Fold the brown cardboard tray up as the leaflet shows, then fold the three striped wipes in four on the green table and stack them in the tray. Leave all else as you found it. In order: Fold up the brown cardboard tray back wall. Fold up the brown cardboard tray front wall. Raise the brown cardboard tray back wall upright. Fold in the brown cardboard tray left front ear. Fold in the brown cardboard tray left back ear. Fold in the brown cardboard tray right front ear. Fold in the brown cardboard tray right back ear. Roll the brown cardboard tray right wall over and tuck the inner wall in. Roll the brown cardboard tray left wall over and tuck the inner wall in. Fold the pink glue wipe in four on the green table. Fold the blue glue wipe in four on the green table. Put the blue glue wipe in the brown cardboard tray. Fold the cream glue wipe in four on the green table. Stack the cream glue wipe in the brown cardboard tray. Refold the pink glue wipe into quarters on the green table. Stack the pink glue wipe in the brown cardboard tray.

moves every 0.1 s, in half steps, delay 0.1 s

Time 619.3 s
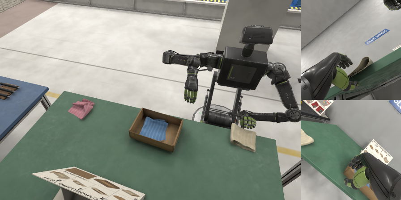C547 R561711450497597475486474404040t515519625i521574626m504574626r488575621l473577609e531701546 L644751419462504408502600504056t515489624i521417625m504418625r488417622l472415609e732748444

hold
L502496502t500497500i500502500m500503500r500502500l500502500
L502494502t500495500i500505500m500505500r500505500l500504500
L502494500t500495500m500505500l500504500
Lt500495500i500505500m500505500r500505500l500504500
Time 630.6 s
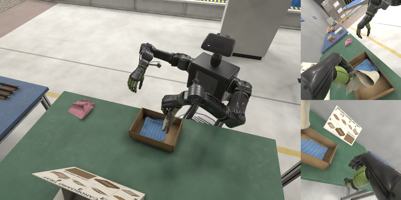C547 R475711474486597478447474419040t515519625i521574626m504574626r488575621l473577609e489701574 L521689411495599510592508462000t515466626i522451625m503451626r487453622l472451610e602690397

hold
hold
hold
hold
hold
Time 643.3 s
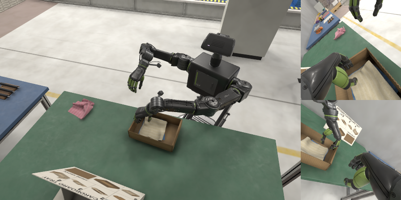C547 R475711474486597478447474419040t515519625i521574626m504574626r488575621l473577609e489701574 L487726425509600503592493462036t515479624i521428625m504427625r488427622l472425609e577693419

L504462501503500507500
L504464499503500507500e508476500
L504470499503500505500
L504476499
L504488501502500502500
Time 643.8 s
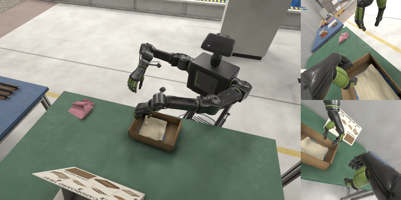C547 R475711474486597478447474419040t515519625i521574626m504574626r488575621l473577609e489701574 L487717425504600506593499462036t515479624i521428625m504427625r488427622l472425609e579688418

hold
hold
hold
R502496500502494500500t500495500i500505500m500505500r500505500l500505500 L505496505498492500500t500506500i500494500m500494500r500494500l500494500
R500496498504488501500t500490500i500510500m500510500r500510500l500510500 L510496508496484499500t500517500i500483500m500483500r500485500l501485500
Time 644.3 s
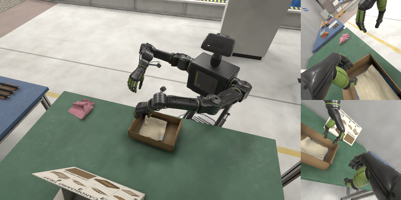C547 R475711474486597478447474419040t515519625i521574626m504574626r488575621l473577609e489701574 L487716425503600506593500462036t515479624i521428625m504427625r488427622l472425609e579688418

R499494496504482499500 L516496510496474499500r500485500
R497494495506478499500 L518496512496468499500r500489500
R495494495508474500500 L517494514496466499500m500497500l500497499
R495494495508474500500 L517494514496464501500
R495494497508474500500 L519496514496464499500e521464496
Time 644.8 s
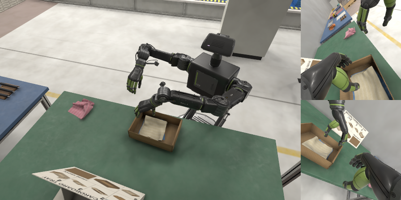C547 R474710473490598481462479410059t515510625i521584626m504584626r488585621l473587609e488701572 L490715427503600503599498486069t515495624i521411625m504411625r488411622l473410609e586683412

R497494495509474498500 L519496514496464499500
R497492495507474497500 L517494514494464499500
R497494495506474499500 L517496514494464499500
R497494495508476500500 L517496514496466499500
R495494495508476500500 L517494514496466499500
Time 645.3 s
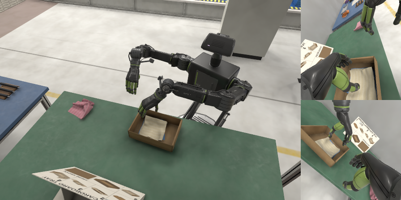C547 R472709472496599487486486402059t515510625i521584626m504584626r488585621l473587609e486700567 L494715431502600499598498520070t515496624i521411625m504411625r488411622l473410609e590674413

R497492495508474500500 L519494514494464499500e496466530
R497494495508474500500 L519494516494464499500e493466533
R497492497506476499500 L517494514496464499500
R497492495506476499500 L517496514496464499500e486488528
R495494495508474500500 L517496514495466497500e480500524
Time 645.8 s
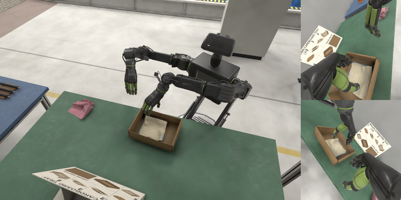C547 R471708471499600493509494401059t515510625i521584625m504584626r488585621l473587609e484699560 L499714435504600496586499551070t515496624i521411625m504411625r488411622l473410609e590666419

R495494493508474500500 L517496514495468497500e477506522
R499494496506480499500 L514496511496472499500e480506518
R500496498504486501500 L510496508498480500500e484506515
L507496506498490500500e490504508
hold
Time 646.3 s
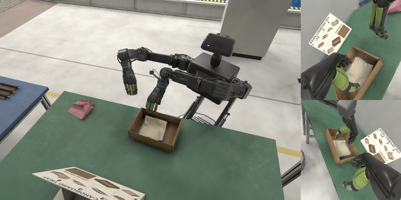C547 R469707470500600499529499404059t515510625i521584625m504584626r488585621l473587609e482697552 L502713438506600494569500573070t515496624i521411625m504411625r488411622l473410609e586666424

hold
L502498498
hold
B500498501
B501493502
